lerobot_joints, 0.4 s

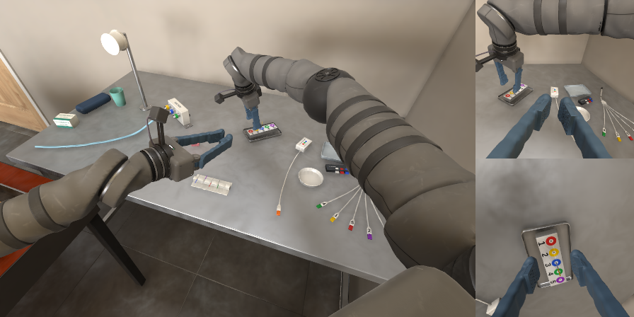R joints 88 23 -109 35 -119 88 -97, 748 -400 74, 13 -29 -95, 99 -4 15, 44. L joints 68 25 -81 112 -151 29 -151, 507 -186 243, 33 -92 -23, -94 -34 1, 11. Camera 94 -34 610, 65 -30 -70, -42 -91 0
{"right_j1.pos": 88.1, "right_j2.pos": 23.0, "right_j3.pos": -108.9, "right_j4.pos": 35.0, "right_j5.pos": -119.2, "right_j6.pos": 87.7, "right_j7.pos": -96.6, "right_grip.pos": 35, "left_j1.pos": 67.7, "left_j2.pos": 25.1, "left_j3.pos": -80.6, "left_j4.pos": 112.1, "left_j5.pos": -150.7, "left_j6.pos": 28.5, "left_j7.pos": -151.1, "left_grip.pos": 9}

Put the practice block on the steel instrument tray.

{"right_j1.pos": 94.8, "right_j2.pos": 27.4, "right_j3.pos": -110.8, "right_j4.pos": 45.0, "right_j5.pos": -120.1, "right_j6.pos": 93.2, "right_j7.pos": -95.2, "right_grip.pos": 57, "left_j1.pos": 67.7, "left_j2.pos": 25.1, "left_j3.pos": -80.6, "left_j4.pos": 112.1, "left_j5.pos": -150.8, "left_j6.pos": 28.6, "left_j7.pos": -151.0, "left_grip.pos": 9}
